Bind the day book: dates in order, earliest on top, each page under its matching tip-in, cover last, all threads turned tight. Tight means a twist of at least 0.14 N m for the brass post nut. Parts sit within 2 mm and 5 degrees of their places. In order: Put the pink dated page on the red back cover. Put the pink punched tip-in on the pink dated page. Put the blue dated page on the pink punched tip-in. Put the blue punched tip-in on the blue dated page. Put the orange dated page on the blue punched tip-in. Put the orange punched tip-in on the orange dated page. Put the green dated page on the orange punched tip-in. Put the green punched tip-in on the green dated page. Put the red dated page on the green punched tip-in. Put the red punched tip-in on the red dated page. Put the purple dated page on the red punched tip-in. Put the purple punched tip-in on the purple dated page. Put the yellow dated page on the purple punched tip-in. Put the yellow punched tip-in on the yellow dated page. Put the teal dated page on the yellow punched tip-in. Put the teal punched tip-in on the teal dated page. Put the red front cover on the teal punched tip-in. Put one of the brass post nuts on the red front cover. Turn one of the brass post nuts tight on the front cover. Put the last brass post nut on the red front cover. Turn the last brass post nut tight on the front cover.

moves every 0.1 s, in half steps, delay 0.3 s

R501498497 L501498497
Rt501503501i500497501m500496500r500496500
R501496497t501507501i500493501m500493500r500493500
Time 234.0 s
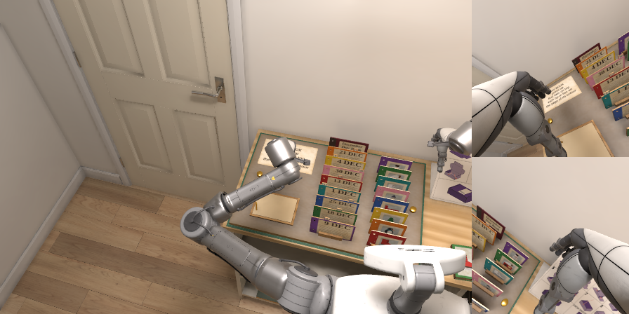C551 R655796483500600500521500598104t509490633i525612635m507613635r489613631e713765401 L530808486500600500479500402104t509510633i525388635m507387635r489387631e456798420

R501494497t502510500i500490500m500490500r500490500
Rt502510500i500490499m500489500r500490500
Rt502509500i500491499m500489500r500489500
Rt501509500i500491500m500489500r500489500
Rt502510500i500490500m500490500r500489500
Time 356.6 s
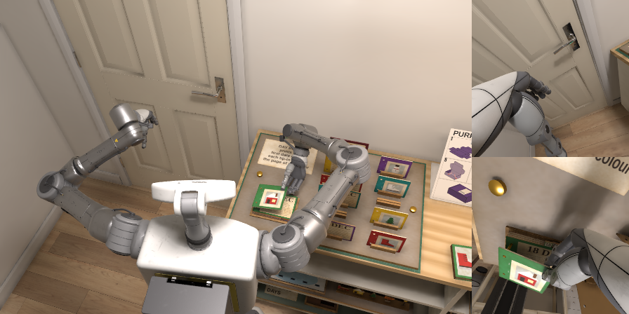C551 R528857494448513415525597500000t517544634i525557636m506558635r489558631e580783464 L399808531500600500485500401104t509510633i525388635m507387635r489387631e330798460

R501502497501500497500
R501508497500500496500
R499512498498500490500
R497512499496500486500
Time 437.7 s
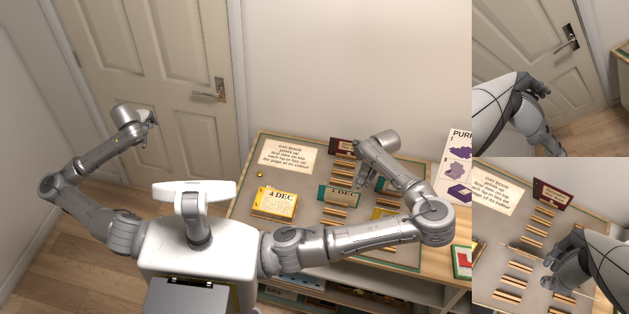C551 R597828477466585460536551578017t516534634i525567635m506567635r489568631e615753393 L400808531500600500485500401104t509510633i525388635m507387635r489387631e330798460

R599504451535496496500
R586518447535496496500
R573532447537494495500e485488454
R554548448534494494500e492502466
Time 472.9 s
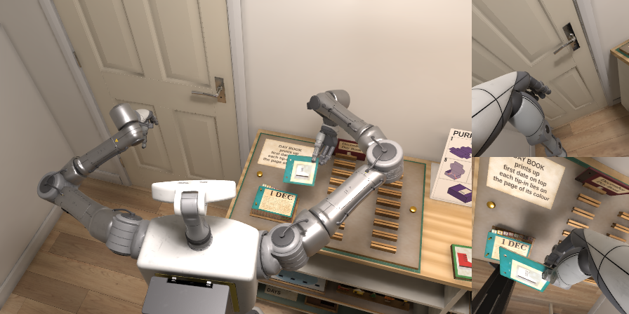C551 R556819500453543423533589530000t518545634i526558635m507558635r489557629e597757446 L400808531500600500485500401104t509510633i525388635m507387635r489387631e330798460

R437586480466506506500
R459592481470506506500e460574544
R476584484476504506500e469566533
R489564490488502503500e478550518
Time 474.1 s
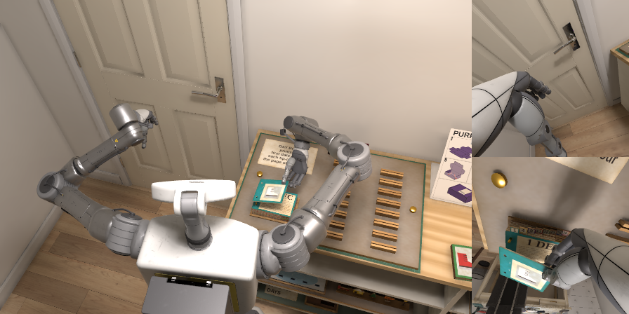C551 R528846494447508416528596492000t518545634i526558635m507558635r489557629e581778464 L399808531500600500485500401104t509510633i525388635m507387635r489387631e330798460

hold
R503498497
hold
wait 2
R493508499502498495500
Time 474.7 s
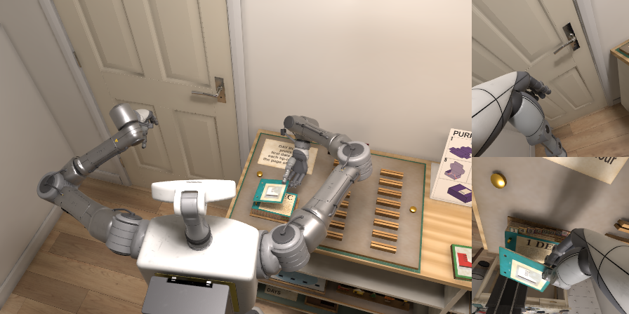C551 R529846494447508416528596492000t518545634i526558635m507558635r489557629e581778464 L399808531500600500485500401104t509510633i525388635m507387635r489387631e330798460

R487518501505496491500
R487524501503496492500
R495524498
R500520496
R503516497
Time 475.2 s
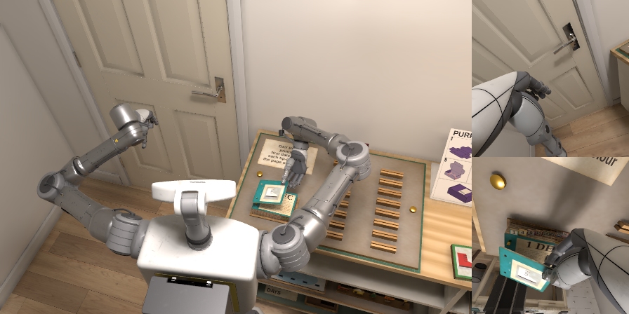C551 R528847494448510415530595493000t518545634i526558635m507558635r489557629e580779465 L400808531500600500485500401104t509510633i525388635m507387635r489387631e330798460

R501512497
R499512498
R499510498
R501510497
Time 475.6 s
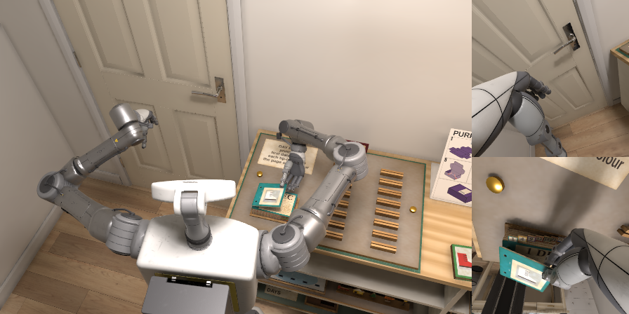C551 R527852494449512415533594494000t518545634i526558635m507558635r489557629e578781466 L399808531500600500485500401104t509510633i525388635m507387635r489387631e330798460

R502504495506500499500
R500500496508500499500
R500496496
R501498497502500499500
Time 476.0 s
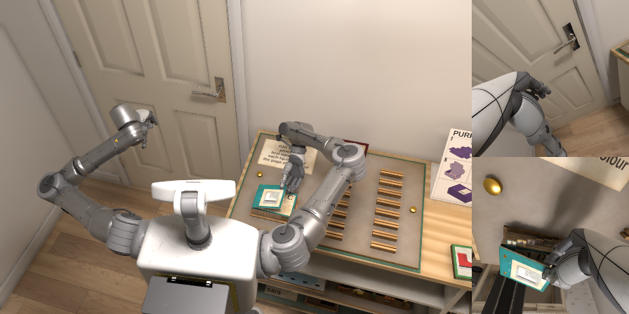C551 R527855495449512415533594494000t518545634i526558635m507559635r489557629e578783466 L399808531500600500485500401104t509510633i525388635m507387635r489387631e330798460

hold
hold
Rt500498499i500505500m500502500
Rt499492500i499505500m500503500
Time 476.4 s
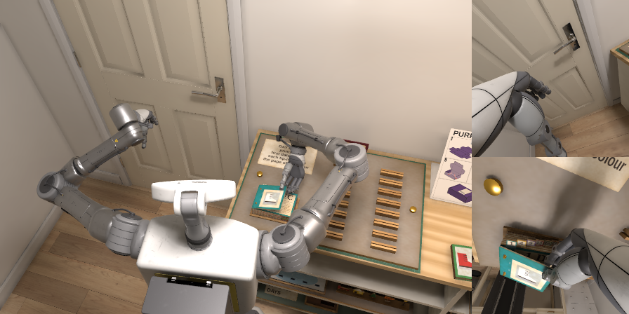C551 R527855494449516415533594497000t518545634i526558635m507559635r489557629e579782465 L399808531500600500485500401104t509510633i525388635m507387635r489387631e330798460

Rm500504500
Rt498489501i500505501m500502500
R501498497t499496501i501502500m500499500
Rt500500501i501500500
Rt501503500m500498500
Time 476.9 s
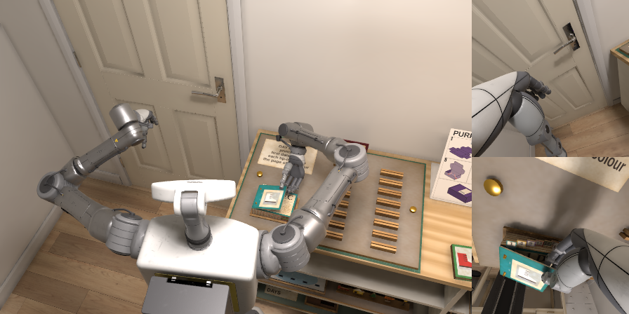C551 R527855494449516415533594497007t517539634i525562635m507562635r489557629e579782465 L399808531500600500485500401104t509510633i525388635m507387635r489387631e330798460

hold
Rm500499500
Rt500501500
hold
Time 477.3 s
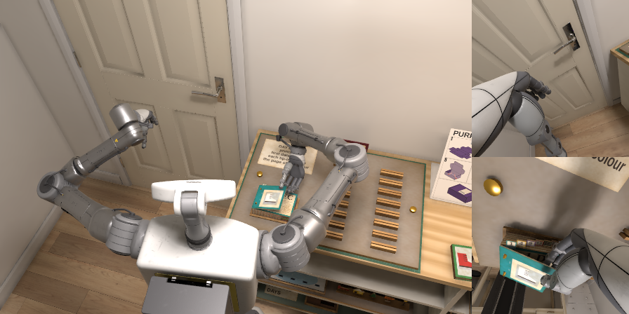C551 R527855494449516415533594497011t516535635i526564635m507561636r489557629e579782465 L399808531500600500485500401104t509510633i525388635m507387635r489387631e330798460

hold
R512496508t500498500i499503500m499506500r500510502
R524494520t499497500i499504500m499507500r500511502
R538482532
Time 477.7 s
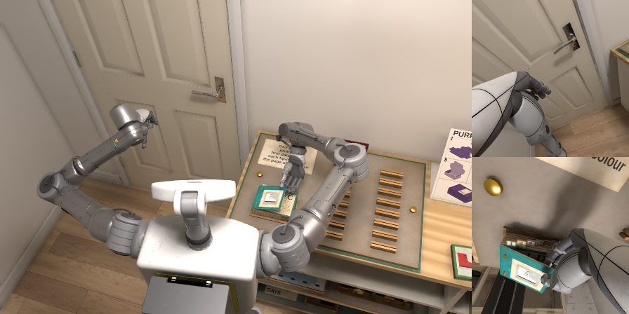C551 R527855494449516415533594497008t516537634i526563635m507560636r489557629e579782465 L399808531500600500485500401104t509510633i525388635m507387635r489387631e330798460

R546464537504500498500m500502500
R540438537516498497500
R527420532529494496500e516436491
R521412528535492496500
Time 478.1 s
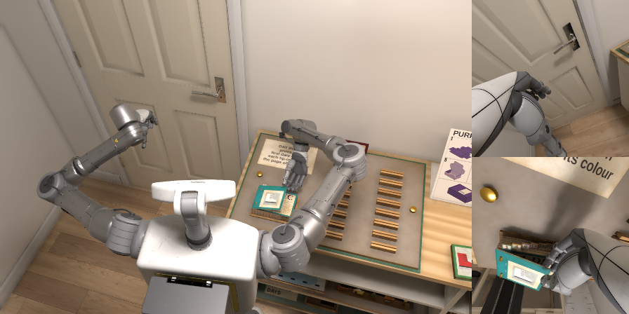C551 R531854498449516415533594497016t516535634i525567635m506567636r489567631e578782466 L399808531500600500485500401104t509510633i525388635m507387635r489387631e330798460

R523418527538494497500
R532430530540494496500
R545444533540494496500
R559458535538494497500
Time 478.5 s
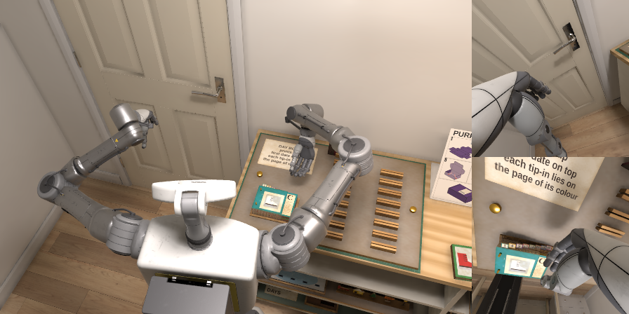C551 R538840506453531418536592515016t516534634i525567635m506567636r489568631e582770463 L400808531500600500485500401104t509510633i525388635m507387635r489387631e330798460

R573472538537494495500
R583484540537494495500
R592492541540494496500e530496468
R596498541540494496500e528498468
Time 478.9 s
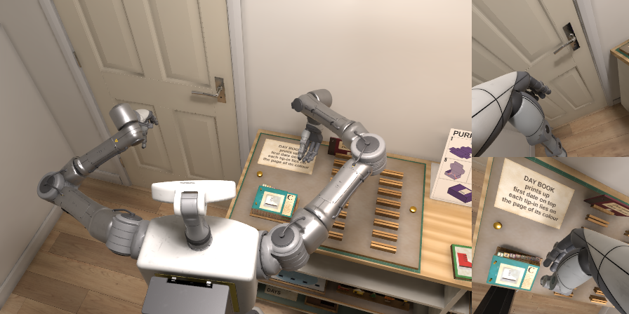C551 R547829514457555428537583541016t516534634i525567635m506567636r489568631e589761456 L399808531500600500485500401104t509510633i525388635m507387635r489387631e330798460

R596500541539494494500
R596500541539494494500
R596500541540494496500
R597500543540494496500
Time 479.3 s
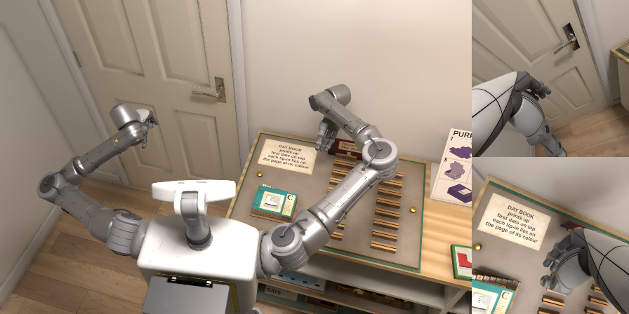C551 R565827524462574444537568564016t516534634i525567635m506567636r489568631e595759448 L400808531500600500485500401104t509510633i525388635m507387635r489387631e330798460

R598502540540494496500
R596504539539494494500e515520480
R594506536539496494500e514522483
R585516524540496496500e519526474
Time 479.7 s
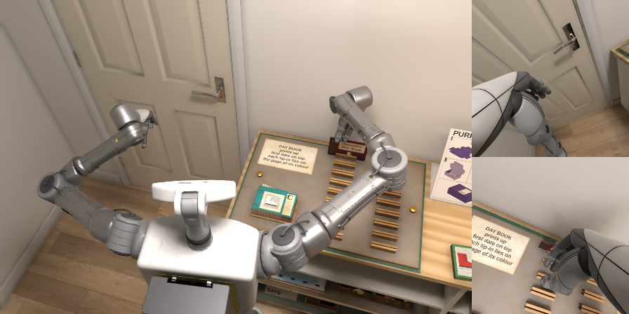C551 R585828534467587464535546581016t516534634i525567635m506567636r489568631e600762442 L400808531500600500485500401104t509510633i525388635m507387635r489387631e330798460

R578532510540494496500
R562552493537494495500
R546566480533496496500
R523572483
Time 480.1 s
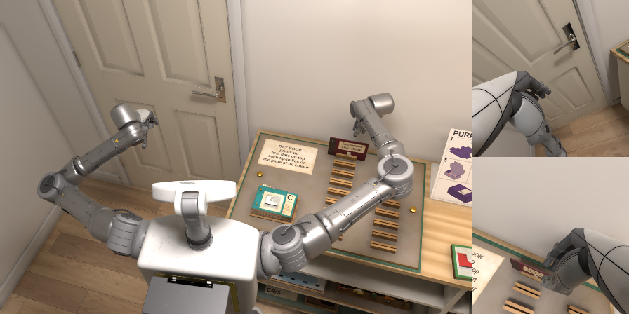C551 R605829543471595488532522592016t516534634i525567635m506567636r489568631e604766437 L400808531500600500485500401104t509510633i525388635m507387635r489387631e330798460

R508570492509500500500
R497560499
R495544498
R498520496
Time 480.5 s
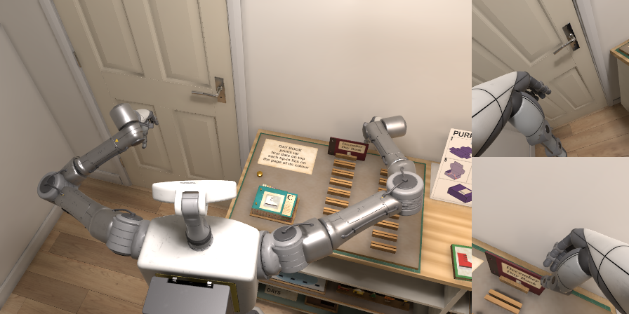C551 R615841542474596507529501596016t516534634i525567635m506567636r489568631e610773428 L400808531500600500485500401104t509510633i525388635m507387635r489387631e330798460

hold
R498498496
hold
Rt500502500i500499500m500498500r500498500
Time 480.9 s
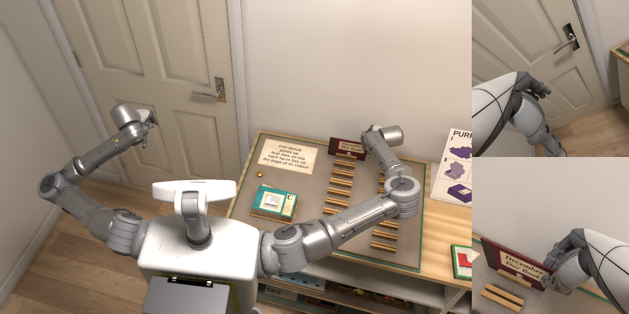C551 R615851542473596508529500596016t516534634i525567635m506567636r489568631e609778429 L400808531500600500485500401104t509510633i525388635m507387635r489387631e330798460

Rt501506500i500495500m500494500r500495500
Rr500495500
Rt501505500i500495500m500494500r500494500
Rt501505500i500495500m500494500r500494500
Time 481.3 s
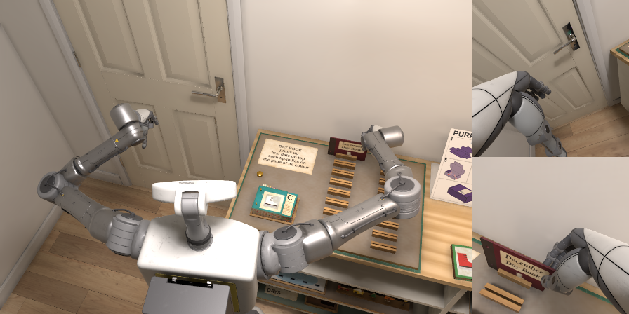C551 R615851542473596508529500596016t516535634i525567635m506567636r489568631e609778429 L400808531500600500485500401104t509510633i525388635m507387635r489387631e330798460

Rt501504500i500495500m500494500r500494500
Rt500500499i500495500m500499499r500495500
Rt501505498i500498499m500497498r500495500
Rt502515495i499495497m500495497r500496500
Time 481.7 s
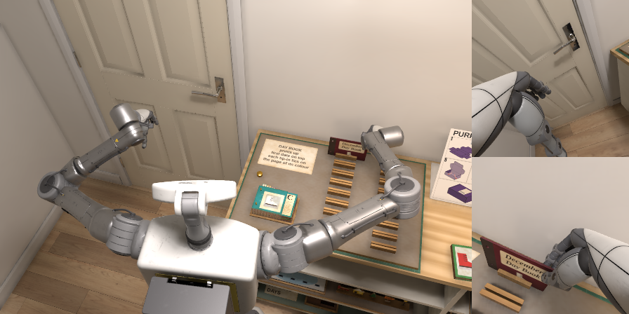C551 R615851542473596508529500596003t517541635i525561636m506559636r489560632e609778429 L400808531500600500485500401104t509510633i525388635m507387635r489387631e330798460

Rt503523491i498491495m500493497
Rt503524490i498489495
Rt502522491m499492496
Rt502521492
